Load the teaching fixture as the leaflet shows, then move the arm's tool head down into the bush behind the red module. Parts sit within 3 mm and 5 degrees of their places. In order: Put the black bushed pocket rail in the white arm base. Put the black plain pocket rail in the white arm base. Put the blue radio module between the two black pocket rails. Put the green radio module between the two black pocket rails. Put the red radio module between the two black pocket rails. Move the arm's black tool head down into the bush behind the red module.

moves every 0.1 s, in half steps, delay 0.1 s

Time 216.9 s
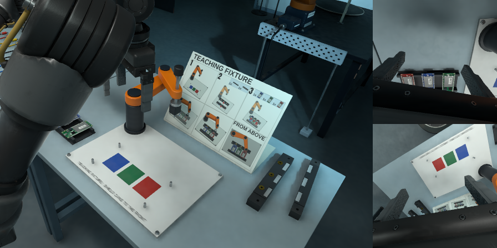C538 R478593393500600500443500582110e472530330 L431657499500600500557500418110e372580503

hold
B502500505
B508500519
L499500501 B517501537
R501502507 B524501553
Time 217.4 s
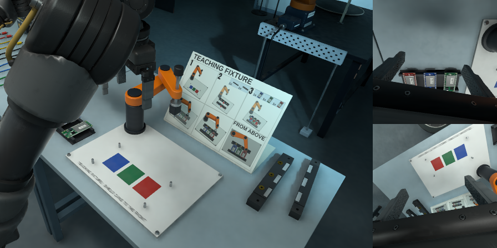C538 R478593397500600501440500580110e474530332 L428656501500600500560500420110e370580504

L499506508 B528502563
L499504506 B529502566
R497498500 B529502564
B525501553
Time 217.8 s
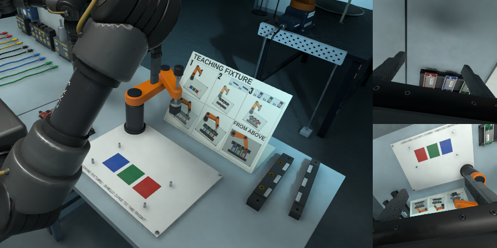C538 R478593421500600500428500569110e484530358 L411657516500600500572500431110e351580508

B518501539
R502500495 B510500523
hold
R500498491 L502496495
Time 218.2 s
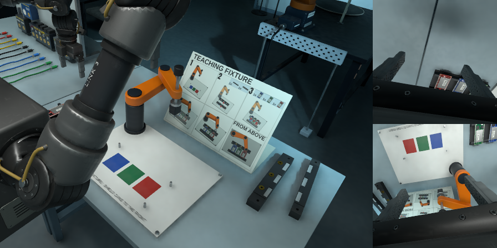C538 R475593439500600500420500560110e489530377 L397657525500600500580500440110e339580510

hold
hold
hold
hold
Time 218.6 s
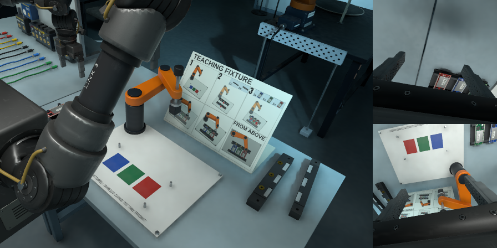C538 R475593438500600500420500560110e489530376 L397657524500600500580500440110e339580510

hold
hold
hold
hold
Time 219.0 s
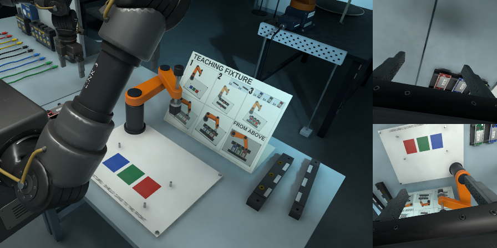C538 R475593438500600500420500560110e489530376 L397657524500600500580500440110e339580510

R503502501500498500460
R512508497500490500500e503498492
R526518494498476501500e503494483
R549532490498456501500e508492474
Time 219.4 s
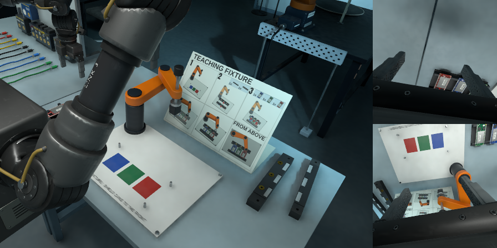C538 R476594438500600500417500556090e489530376 L397657525500600500580500440110e339580510

R570548485498436501500e521500475
R584558482496424502500
R593564482496418502500
R595566482496416500500
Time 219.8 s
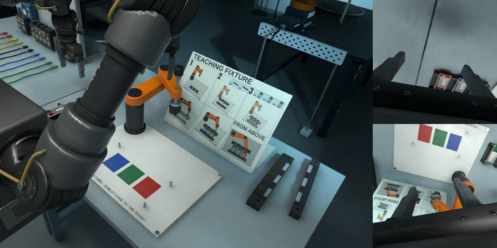C538 R490604435499600497401500515070e493530371 L397657524500600500580500440110e339580510

R595566482497416499500e547532497
R594566480496416497500e551536500
R597566481496416497500e551540500
R599566480496416495500e548540499
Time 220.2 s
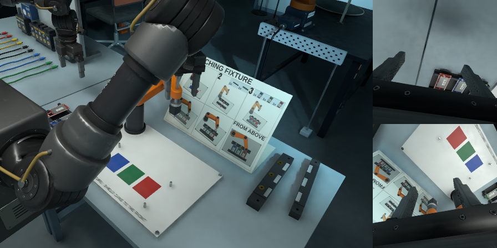C538 R509617431502600495409500458070e502536371 L397657524500600500580500440110e339580510

R597566481497416495500e551544496
R595564482497416495500e556550491
R598562483498418496500e554550488
R600562482497420495500e555556485
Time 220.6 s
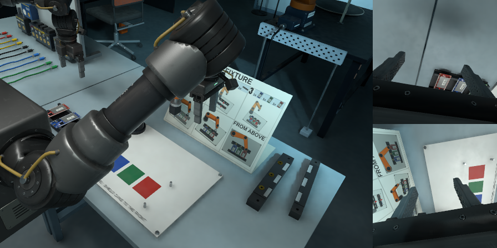C538 R526629428506600495441500419070e513545370 L397657524500600500580500440110e339580510

R601562483499420494500e557562480
R601560483501422493500e555566476
R601558483502422495500e550562474
R601556483502424495500e547566473
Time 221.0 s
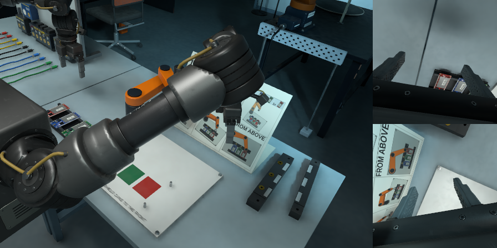C538 R549643424511599500499500400070e524557367 L397657524500600500580500440110e339580510

R600554486502428495500e544570477
R602556487502432495500e539574484
R601558490502434495500e531572492
R601558494504438494500e527574505
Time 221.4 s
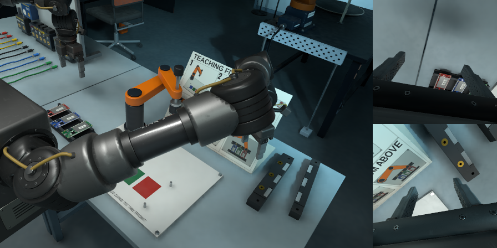C538 R569654421512599506547500412070e533571363 L397657524500600500580500440110e339580510

R598560498505442496500e520576524
R586562504505452496500e513576536
R569564505503464496500e505576544
R543556506501480497500
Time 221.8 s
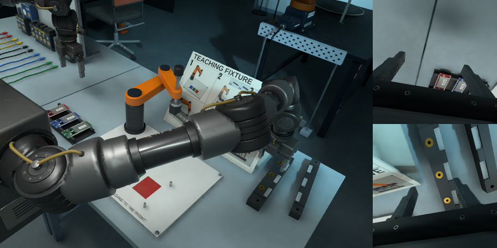C538 R587667421511599513576500435070e537586367 L397657524500600500580500440110e339580510

R518542505502492499500
R502522504
hold
hold
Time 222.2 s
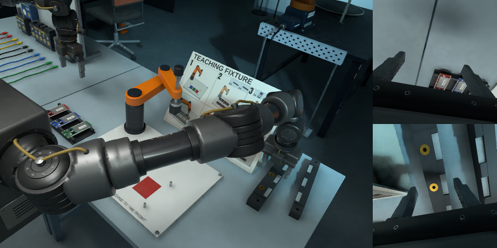C538 R591675421510599514580500440070e537595372 L397657524500600500580500440110e339580510

R501498502
hold
hold
hold
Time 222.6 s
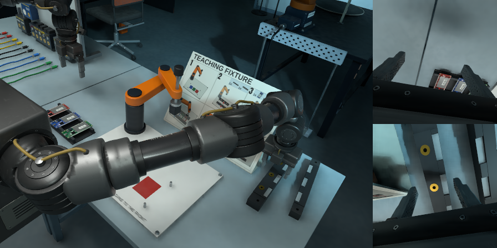C538 R591674421510598514580500440070e537594372 L397657524500600500580500440110e339580510

R499510494
R498522487
R498538487
R499546494
R499546498
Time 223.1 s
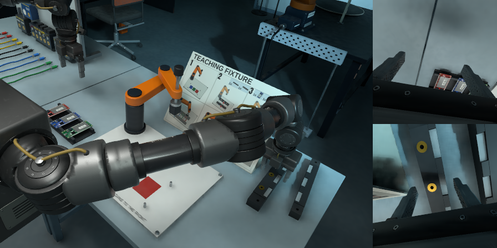C538 R591678420510598514580500440070e538596370 L397657524500600500580500440110e339580510

R500536500
R500520500
hold
hold
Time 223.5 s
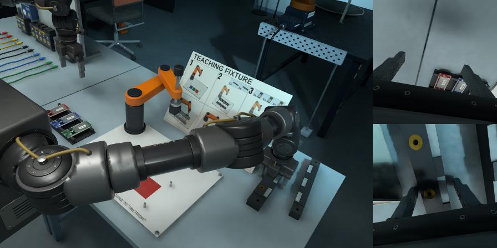C538 R591686419510599514580500440070e538601370 L397657524500600500580500440110e339580510

R500498500500500500461
hold
hold
hold
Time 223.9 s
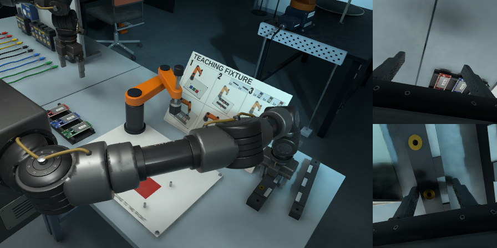C538 R591686419510598514580500440058e538601370 L397657524500600500580500440110e339580510

hold
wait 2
R500492500
R500480500
R500464500
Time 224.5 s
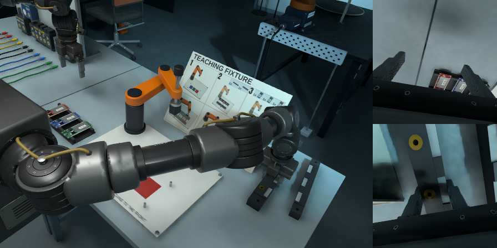C538 R591686419510598514580500440044e538601370 L397657524500600500580500440110e339580510

R498452501
R497452499
R497462499
hold
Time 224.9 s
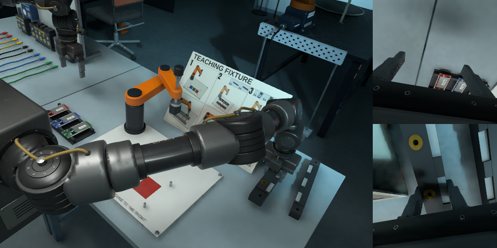C538 R591680419510599514580500440044e538597369 L397657524500600500580500440110e339580510

R500492500
hold
hold
hold
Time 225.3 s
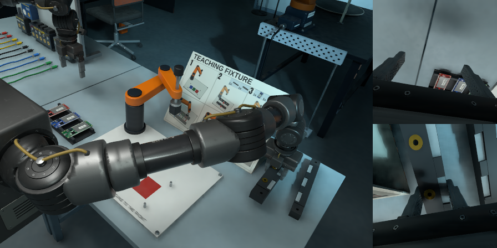C538 R591677419510599514580500440044e538595370 L397657524500600500580500440110e339580510

hold
hold
R497494499
hold
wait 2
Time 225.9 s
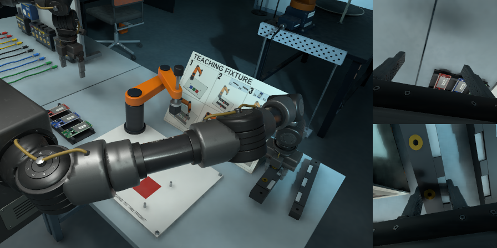C538 R591676419510599514580500440044e538595369 L397657524500600500580500440110e339580510

R497480499502502499500
R492468497500506500500
R476460491500516500500
R457466485500528500500
R447472481502536499500
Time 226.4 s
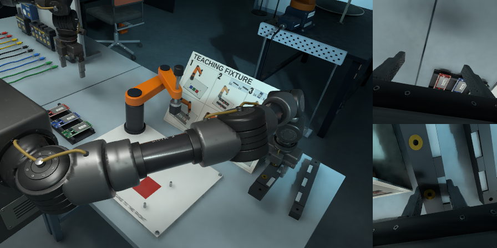C538 R589672419511599513577500436044e538592367 L397657524500600500580500440110e339580510

R442480481500538500500
R440486484500540500500
R438488490500540500500e501486475
R432490492500540500500e498478481
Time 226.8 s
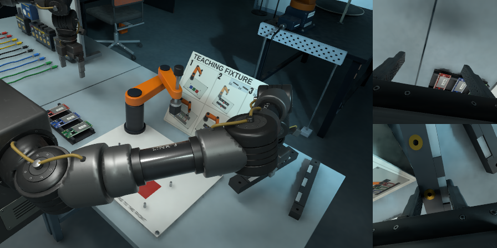C538 R578668415515598510557500418044e540589356 L397657524500600500580500440110e339580510

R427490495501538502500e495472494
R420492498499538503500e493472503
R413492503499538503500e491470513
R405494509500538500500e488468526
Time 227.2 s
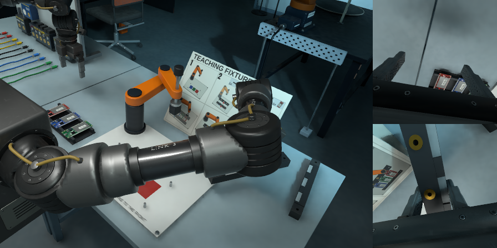C538 R564667414517598506532500405044e539585353 L397657524500600500580500440110e339580510

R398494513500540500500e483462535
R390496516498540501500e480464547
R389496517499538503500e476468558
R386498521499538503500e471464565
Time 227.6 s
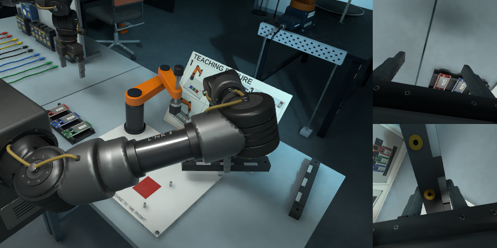C538 R545667416518598501504500400044e536578359 L397657524500600500580500440110e339580510

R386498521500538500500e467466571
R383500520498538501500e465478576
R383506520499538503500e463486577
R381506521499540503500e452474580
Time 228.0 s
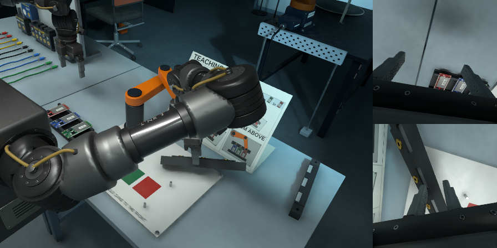C538 R522666420518598496477501403031e530572373 L397657524500600500580500440110e339580510

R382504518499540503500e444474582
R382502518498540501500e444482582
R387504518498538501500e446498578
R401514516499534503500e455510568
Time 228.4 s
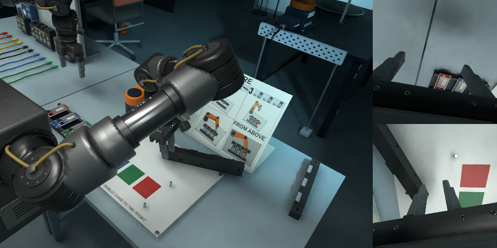C538 R499667424516598491451500413031e520568389 L397657524500600500580500440110e339580510

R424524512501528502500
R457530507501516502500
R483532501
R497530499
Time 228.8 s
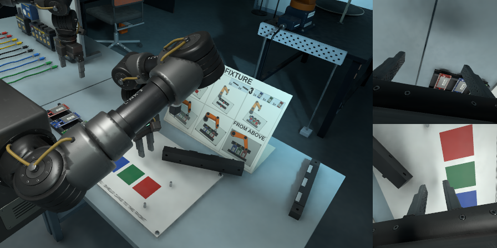C538 R483671427514598488436500423031e512571400 L397657525500600500580500440110e339580510

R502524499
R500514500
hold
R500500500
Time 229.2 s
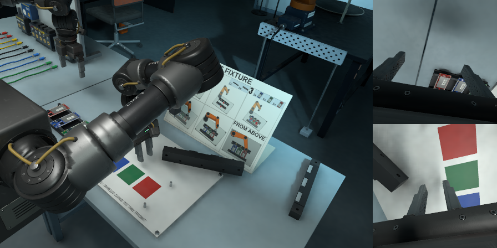C538 R483676427514598488436500423031e513574402 L397657524500600500580500440110e339580510

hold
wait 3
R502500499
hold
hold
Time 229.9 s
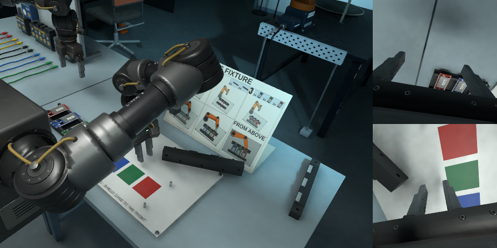C538 R483676427514598488436500423031e513575402 L397657524500600500580500440110e339580510

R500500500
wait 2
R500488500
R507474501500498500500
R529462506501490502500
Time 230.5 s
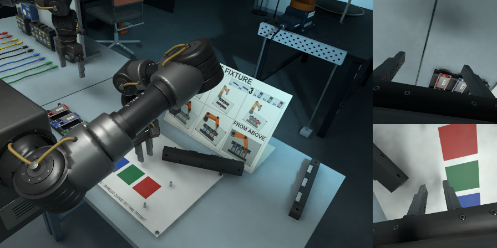C538 R483675427514598488436500423031e513574402 L397657524500600500580500440110e339580510

R557462508503482505529
R583470512506474508500
R601480512507468510500e546488425
R607486511507468510500e542496429
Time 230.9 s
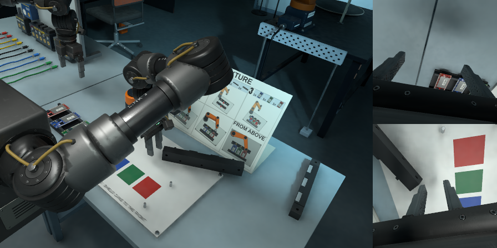C538 R493668428512599492445499417041e518570392 L397657524500600500580500440110e339580510

R607488511504468509500
R605488512504468509500
R603490511504468509500
R596498508504470509500
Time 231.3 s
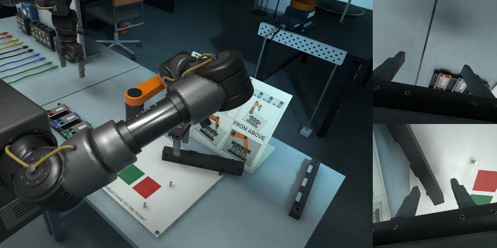C538 R514666431505600497465499406060e526570380 L397657524500600500580500440110e339580510

R583506507503474507500
R551518505502484504500e516532492
R521524503
R503520501500498500500
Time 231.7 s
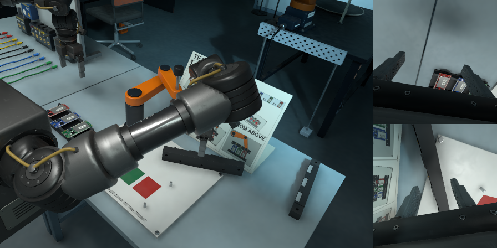C538 R530667433500600499481499402060e530574375 L397657524500600500580500440110e339580510

hold
R497500499
hold
hold
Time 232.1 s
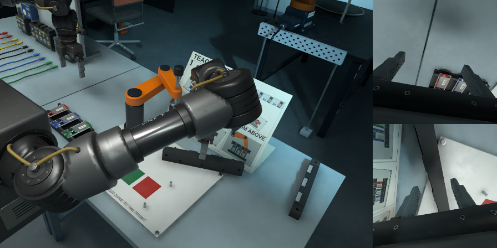C538 R531669433500600499482499402060e531577376 L397657524500600500580500440110e339580510

hold
R499510498
R499522498
R498536496502502499500
R499542498
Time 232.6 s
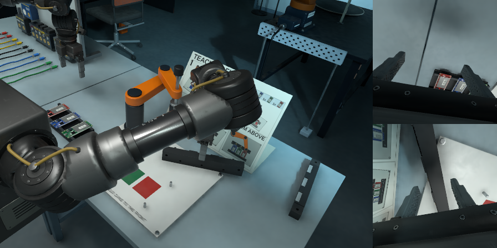C538 R531671432500600499482499402060e531578376 L397657524500600500580500440110e339580510

R498538496
R498528496500502500500
R499516498
hold
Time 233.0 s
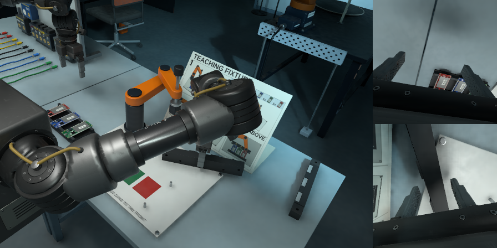C538 R530678432500600500481500402060e533583376 L397657524500600500580500440110e339580510

hold
R500498500500500500460
R500498500500500500460
R500498500500500500460
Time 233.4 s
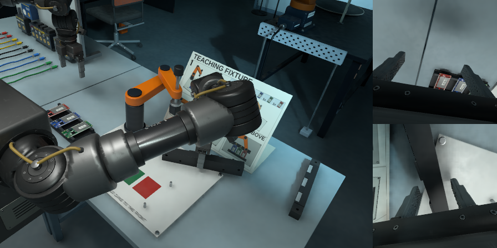C538 R530679432500600500481500402058e533583376 L397657524500600500580500440110e339580510

R500500500500500500472
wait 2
R499498498
R499490498
R500478500
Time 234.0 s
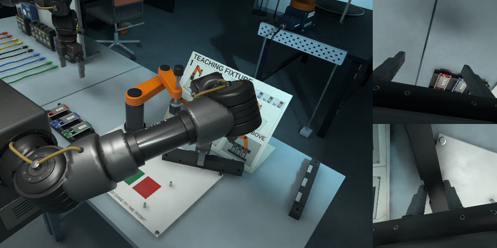C538 R530679432500600500481500402034e533583376 L397657524500600500580500440110e339580510

R500468500
R498468501
R497476499
hold
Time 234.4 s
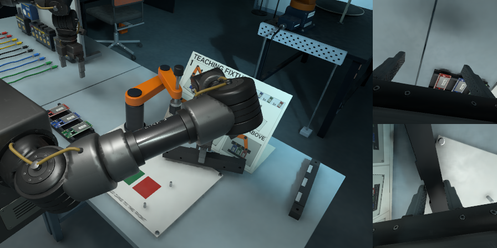C538 R530675432500600500481500402034e532581375 L397657524500600500580500440110e339580510

R500494500
hold
hold
R491498504512500497500
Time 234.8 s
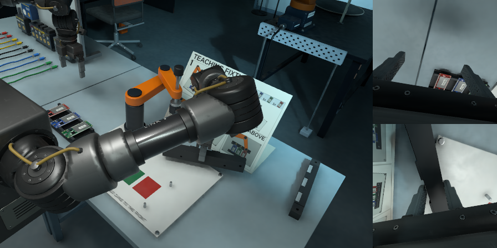C538 R531674432500600500481500402034e532580375 L397657524500600500580500440110e339580510

R483500510522500494500
R475500512532500494500
R473498513537498494500e520512444
R471498514539498493500e521516441
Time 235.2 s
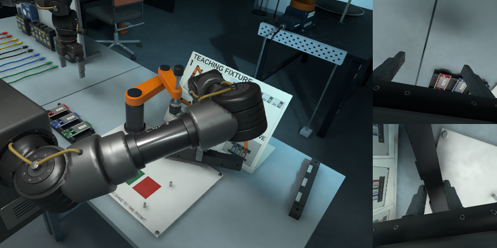C538 R528674434503599513481513403034e535582369 L397657525500600500580500440110e339580510

R469498515539498493500e517520448
R470498516537500494500
R470498516539500495500
R469498515539498495500
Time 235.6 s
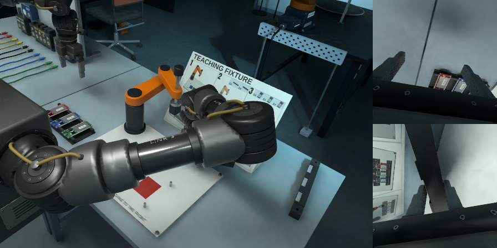C538 R522675437508592538483539409034e539586359 L397657524500600500580500440110e339580510

R470498512539498493500
R470496512539498493500
R471496514539500493500
R471500514537500494500
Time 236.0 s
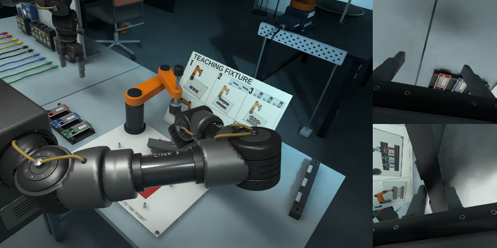C538 R516675440512578561486562423034e542595350 L397657524500600500580500440110e339580510

R474506510535500495500
R485514505522500496500
R494520501513500498514
R498514501504498500512
